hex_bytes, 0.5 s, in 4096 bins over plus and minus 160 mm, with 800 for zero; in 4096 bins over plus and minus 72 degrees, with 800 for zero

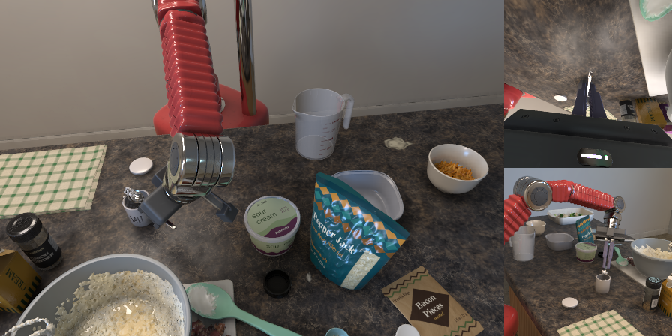R -211 563 453, -46 83 33, -58 0 -81, 7. Camera 1547, -3 70 71, 100 5 0

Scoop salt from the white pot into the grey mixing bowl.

7FC7FF7DB7FA7AF803FFF
